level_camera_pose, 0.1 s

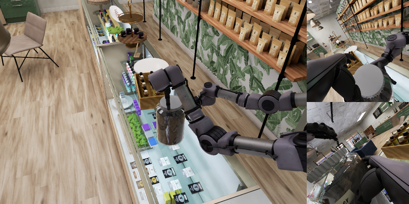R 95 853 983, -56 26 -78, -81 0 58, 96, tips 15 -32 111, 28 123 113, 5 121 116, -17 119 114, -42 111 97. L 55 715 940, 17 98 7, 4 6 -100, 96, tips 16 28 116, 28 -125 111, 5 -128 110, -18 -120 113, -43 -118 90. Base. Camera 1969, -1 62 79, 100 2 0
R524713496444526422419500558096t500500500i500500500m500500500r500500500l500500500 L514679485517598507504506400096t500500500i500500500m500500500r500500500l500500500 B500500500

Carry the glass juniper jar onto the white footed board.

R524714494445526421418500557096t500504502i506494503m499493503r494495502 L508681478539590520520513403096t500509492i501494494m500495495r499488490l499495493
